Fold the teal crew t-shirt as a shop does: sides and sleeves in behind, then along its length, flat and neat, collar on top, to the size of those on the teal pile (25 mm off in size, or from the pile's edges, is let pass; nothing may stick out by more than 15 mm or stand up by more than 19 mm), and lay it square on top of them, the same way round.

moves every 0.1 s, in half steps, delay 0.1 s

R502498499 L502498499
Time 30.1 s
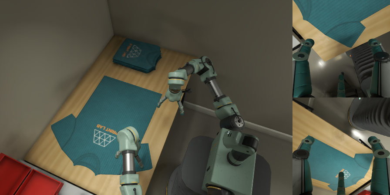C558 R532762402500600500462500407142t500418647i571541647m429541647e579731446 L475768330500600500538500592142t500582647i571459647m429459647e486720261

R501496504500504500500
R497494515501510502500
R494490528503516503500
R489488537504522505500
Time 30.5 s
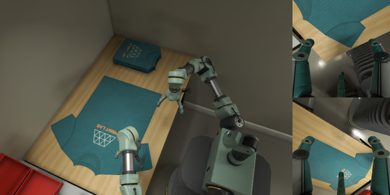C558 R532762404499600500459500409142t500418647i571541647m429541647e579731447 L474768330500600500538500592142t500582647i571459647m429459647e486719262

R488486546504528505500
R486486553504532505500
R485484558504534505500
R484484562504536505500
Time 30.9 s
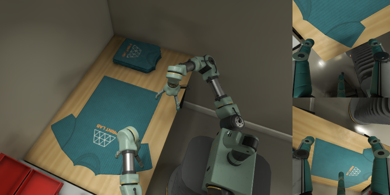C558 R529760412497600503445500417142t500418647i571541647m429541647e583730447 L474768330500600500538500592142t500582647i571459647m429459647e486720262

R483482565505538506500e521484501
R481482569505540506500e520482499
R481480572506542508500
R480480573506544508500
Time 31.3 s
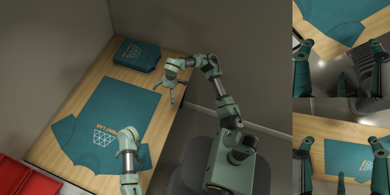C558 R526758424495600505428500431142t500418647i571541647m429541647e587728448 L474768330500600500538500592142t500582647i571459647m429459647e486720262

R478480574506544508500
R479480576505544506500e499482493
R479480576505542506500e498482491 L502498496
R480480573506542508500
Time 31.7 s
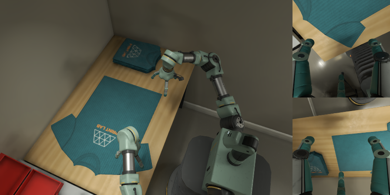C558 R522755438493599510412498452142t500418647i571541647m429541647e588725447 L474768330500600500538500592142t500582647i571459647m429459647e486720262

R480480570506542508500
R480480568506542508500
R482482564505540506500e483484488
R484482562505536506500e481482487
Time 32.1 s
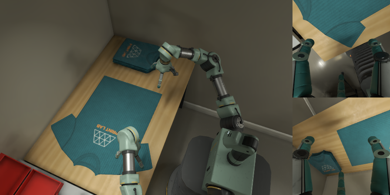C558 R518752450492599514403496475142t500418647i571541647m429541647e587723446 L475768330500600500538500592142t500582647i571459647m429459647e486720261

R486484555504532505500
R486484550504530505500
R488486543504526505500
R489488537504522505500
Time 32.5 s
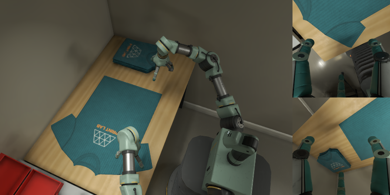C558 R515750461492598517400493494142t500418647i571541647m429541647e585720444 L475768330500600500538500592142t500582647i571459647m429459647e486720261

R493492526503516503500
R497494513
hold
hold
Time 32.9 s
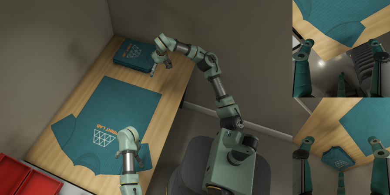C558 R514749465493598519400492503142t500418647i571541647m429541647e582720443 L475768330500600500538500592142t500582647i571459647m429459647e486720261

R502496496
hold
hold
R502494496
R502492493
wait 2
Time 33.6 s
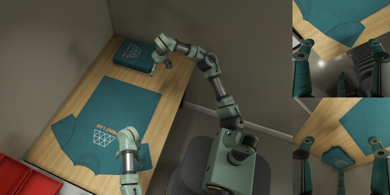C558 R514748465492598519400492503142t500418647i571541647m429541647e582719443 L475768330500600500538500592142t500582647i571459647m429459647e486720261

hold
hold
B505495500
B514486500
B525475500
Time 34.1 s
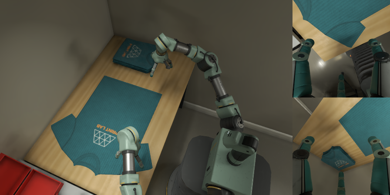C558 R514748465492598519400492503142t500418647i571541647m429541647e582719443 L475768330500600500538500592142t500582647i571459647m429459647e486720262

B533466500
B539460500
B541459500
B539462500
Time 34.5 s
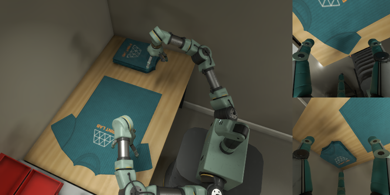C558 R506748482493598519400492503142t500418647i571541647m429541647e574719460 L467769348500600500538500592142t500582647i571459647m429459647e479720279

B532468500
B522477500
B511489500
hold
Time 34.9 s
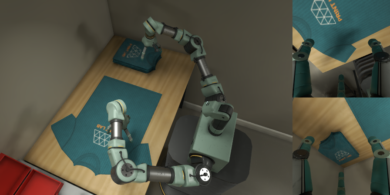C558 R499749501493598519400492503142t500418647i571541647m429541647e568719478 L460769366500600499538501592142t500582647i571459647m429459647e472720296

hold
hold
hold
hold
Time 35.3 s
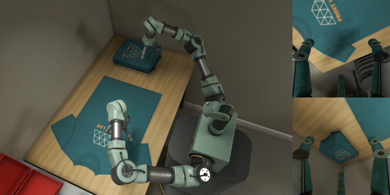C558 R500747499492598520400491503142t500418647i571541647m429541647e568719479 L460768365500600500538500593142t500582647i571459647m429459647e471719297

hold
hold
hold
hold
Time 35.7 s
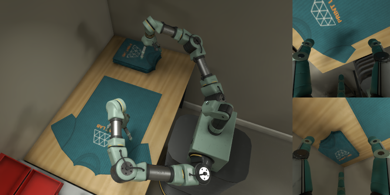C558 R499748501493598519400492503142t500418647i571541647m429541647e567719479 L460768367500600500538500592142t500582647i571459647m429459647e471720298

hold
hold
R502502496500494500500t500502500i498499500m502499500 L499500496500496500500t500497500i498501500m502501500
R501504492500488497500t500511500i491495500m509495500 L498502491500494500500t500489500i490506500m510506500
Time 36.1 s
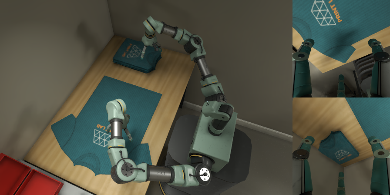C558 R499748501492598519400492503142t500418647i571541647m429541647e567719479 L460768366500600500538500592142t500582647i571459647m429459647e471720297

R501508489500484497500t500512500i490494500m510494500 L497506487500490500500t500488500i490506500m510506500
R500510487501480494500t500510499i491495499m509495499 L496508485500490500500t500490500i491505500m509505500
R500512487501478494500t500507499i491495499m509495499 L494508487500488500500t500493500i491505500m509505500
R500514487501476494500t500505500i490494500m510494500 L493508485500486500500t500495500i490506500m510506500
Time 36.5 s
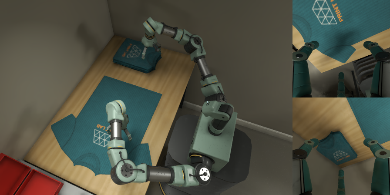C558 R499750500493598519400493495123t500431647i560535647m440535647e568720479 L459769365500600500534500594123t500569647i560465647m440465647e471720296

R500516484501474494500t500505500i489494500m511494500 L493510485500484500500t500495500i491505500m509505500
R500516484499472496500t500506500i489494500m511494500 L493510482500484500500t500494500i491505500m509505500
R502516483501470494500t500508500i490494500m510494500 L493510482501484502500t500493500i490506500m510506500
R500518484501470494500t500508500i490494500m510494500 L492510481501482502500t500492500i490506500m510506500
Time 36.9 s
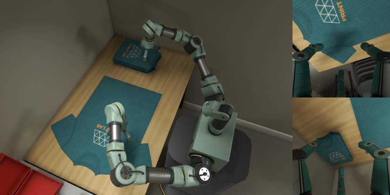C558 R499753498493598518402497480099t500438646i548528647m452528647e568721480 L458771363500600500525500597101t500562647i549471647m451471647e470722294

R500520482501468494500t500509500i490494500m510494500 L491512482500480500500t500492500i490506500m510506500
R499522480499466493500t500509500i490494500m510494500 L489514480500480500500t500492500i490506500m510506500
R499522480499464493500t500509500i490494500m510494500 L489516480500480500500t500492500i490506500m510506500
R499524480499462493500t500512500i496497500m504497500 L490514478500480500500t500491500i495503500m505503500
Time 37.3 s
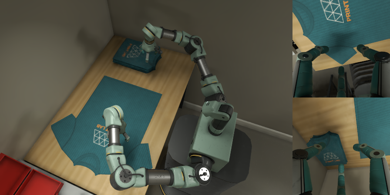C558 R498757495494598517407500462073t500449646i536521647m464521647e569723481 L456774360500600500514500599076t500552647i537479647m463479647e470724292

R499524480499462493500t500512500i496498500m504498500 L490514478500478500500t500489500i495503500m505503500
R499524480499460493500t500512500 L490514478500478500500t500488500i496502500m504502500
R499524480499460493500t500505499i489494497m511494497 L490516478500476500500t500497499i494503498m506503498
R499526480499458493500t500502500i499499500m501499500 L488516476500476500500t500488497i483510494m517510494
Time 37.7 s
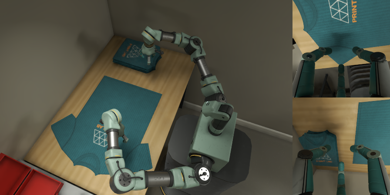C558 R498761492494599515419504442054t500463647i530517647m470517647e569725482 L454776357500600500502500600057t500539647i530483647m470483647e469726288

R498526478498458494500t500507499i492495498m508495498 L488518476500476500500t500496499i496502499m504502499
R500526477498456494500t500502500i504502501m496502501 L488518476501476502500t500487497i489506496m511506496
R500526477499456496500 L488518476501474502500t500501501i509495503m491495503
R500528477501454494500t500498501 L487516474500474500500
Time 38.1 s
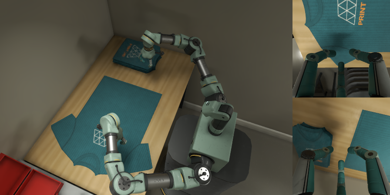C558 R497766489495599513436507424041t500469646i524514645m476514645e569727482 L451780353500600500488500599035t500530645i520488644m480488644e469729285

R500530477499454493500 L487518474500474500500
R498530478499454493500 L487518474500474500500
R500530477498454494500 L487518474500474500500
R500528477499454496500 L488518476500474500500
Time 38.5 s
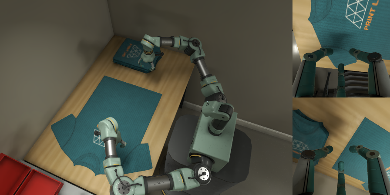C558 R497772485496599511459508409049t500467647i528516646m472516646e568729483 L449783349500600500472500596049t500532646i528484647m472484647e469732282

R500528477498454494500 L488518476500474500500
R500528477498454494500 L487518474500474500500
R498530478498454494500 L487518474500474500500
R498530478499454496500 L485518476500474500500
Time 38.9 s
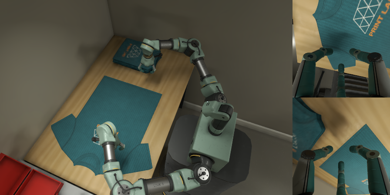C558 R497777482497600509486509401049t500467647i528516646m472516646e568731484 L447787345500600500458500591050t500533646i528484647m471484647e469735278

R498528478499454496500 L487518477501474502500
R500528477497454497500 L488518476501474502500
R500528477497456497500 L488516476500474500500
R501528479497456497500 L488516476500476500500
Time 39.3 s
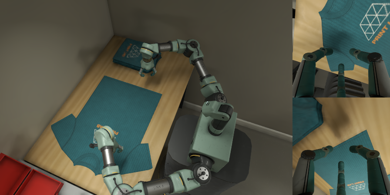C558 R496783478497600508513508401049t500467647i528516646m472516646e567733484 L444790341500600500444500583050t500533646i529484647m471484647e469737275

R499526480497456497500 L488516476500476500500
R499526480497456497500 L490518478500476500500
R499526480497458497500 L490516478500476500500
R499526480497460497500 L488516479500476500500
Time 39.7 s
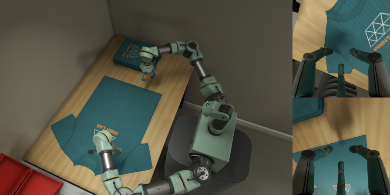C558 R496788475498600505539506408049t500467647i528516646m472516646e566735484 L442793337500600500433500574050t500533646i529484647m471484647e469740272

R499526480499460498500 L488516479500478500500
R499524480499460498500 L491516479500478500500
R500524482499462498500 L491514479500478500500
R499522483497464497500 L489512480498480501500
